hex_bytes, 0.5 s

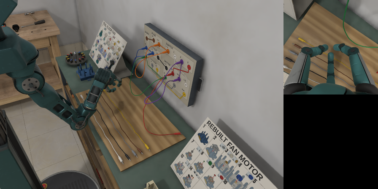R -140 787 1036, 34 83 45, 59 18 -78, 18, tips 0 -17 152, 15 9 153, -15 9 152. Base. Camera 1766, 1 63 77, 100 -2 0

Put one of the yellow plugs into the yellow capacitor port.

67A4A49F96CB3D086BE0C800800800800800800800800800800800800
